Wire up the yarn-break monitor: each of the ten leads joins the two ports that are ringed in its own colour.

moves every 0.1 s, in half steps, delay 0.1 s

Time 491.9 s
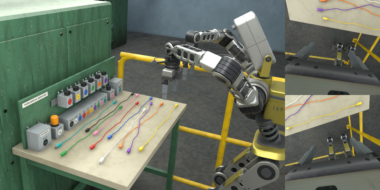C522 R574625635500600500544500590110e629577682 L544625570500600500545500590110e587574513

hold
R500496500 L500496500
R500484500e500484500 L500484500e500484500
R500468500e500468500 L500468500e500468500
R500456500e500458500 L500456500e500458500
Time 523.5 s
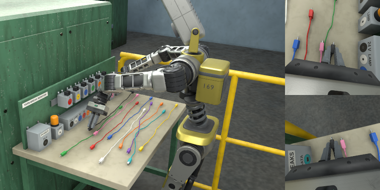C522 R502686735524581553591500459013e551606697 L448686599472581449412500548013e478610564

R563422451500508500500 L527422471500504500500
R582440439500508498500 L536440464498506498500
R595468429500510498500 L542468459498506498500
R600490424500512498500e567482521 L543488457500506500500
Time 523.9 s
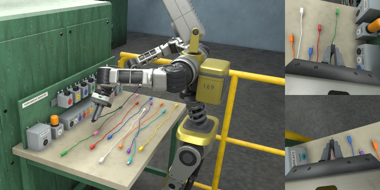C522 R517673723526581552589501454013e567597705 L455673592470581450414500551013e472601554

R602502422500512498500 L543500457500506500500
R600502420500512498500 L543502457498506498500
R602502420500512498500 L545502457498506498500
R602506422500512498500 L545504457500506500500
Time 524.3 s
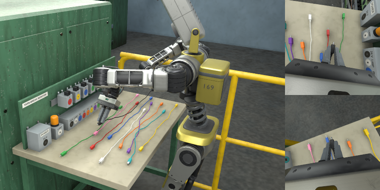C522 R539673706531581550585501447013e579596708 L465673583467581451417500556013e469600545

R596518427500510498500 L542518459500506500500
R587534432500510500500 L536534462500506500500
R565562449500508500500 L527562473
R543582467498506498500e477532494 L518580484500502500500
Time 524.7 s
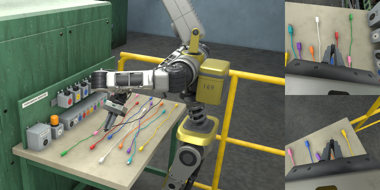C522 R557681692534581548581501442013e584601708 L472681575465581453419500559013e469604541

R520576484e469528493 L509574493
R507554493 L504554496
R502532498 L502534498
R500516500500500502500 L500518500
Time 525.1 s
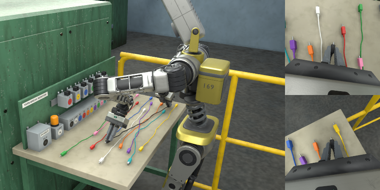C522 R559693690535581547580500440013e579606706 L474693574465581453419500559013e471611542

R500506500
hold
hold
hold
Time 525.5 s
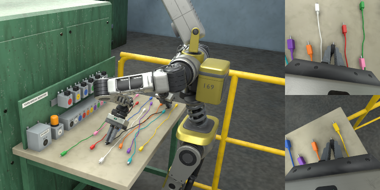C522 R559694690535581547580500440013e579606706 L473694574465581453419500559013e471611543

R500500500500500500513 L500500500500500500513
hold
hold
hold
R500492500 L500492502
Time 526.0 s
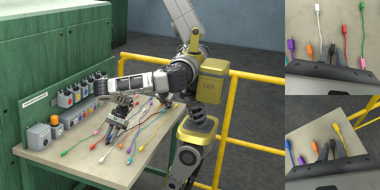C522 R559694690535581547580500440026e579606706 L473694574465581453419500559026e471611543

R500476500 L500474502
R485456512500498500500 L489454513500496500500
R459442531500494500500 L472438535500490500503
R433448550500490500503 L454444557500482500500
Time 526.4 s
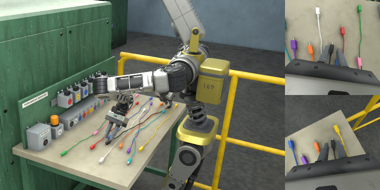C522 R557687692534581548581500441026e582602707 L472687576466581452418499557026e470607543

R418466561500488500500 L442466573500476500500
R409482567500486498500 L440492573500476500500
R407492569500486500500e455490495 L449514564500480500500
R407498569500486502500e453490493 L459522551500484500500
